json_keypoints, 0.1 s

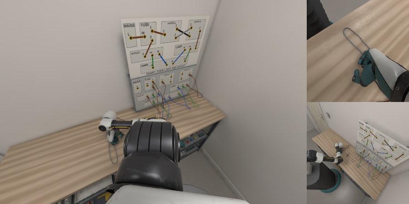R 284 -435 14, -43 -24 -87, 57 68 -47, 10, tips 17 28 106, 18 64 107, 7 43 74, -10 40 66, -21 39 60. Base. Head -84 43. Camera -2 -87 750, 8 -73 -68, -99 -10 0
{"arm": {"points": [335.6, -406.1, 118.3, 275.3, -444.8, 20.8, 292.5, -424.4, 6.8], "thumb": [17.4, 28.5, 106.4], "index": [18.0, 63.9, 106.7], "middle": [6.5, 43.2, 74.2], "ring": [-9.9, 40.2, 66.3], "little": [-21.2, 39.4, 59.9]}, "base": [0.0, 0.0, 0.000], "head": [-1.466, 0.744]}

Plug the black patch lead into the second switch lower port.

{"arm": {"points": [324.4, -418.8, 116.0, 263.6, -458.0, 19.0, 281.0, -437.3, 4.6], "thumb": [17.5, 28.0, 106.7], "index": [17.3, 65.2, 108.1], "middle": [6.5, 43.2, 74.3], "little": [-20.9, 39.4, 60.0]}, "base": [0.0, -0.1, 0.000]}
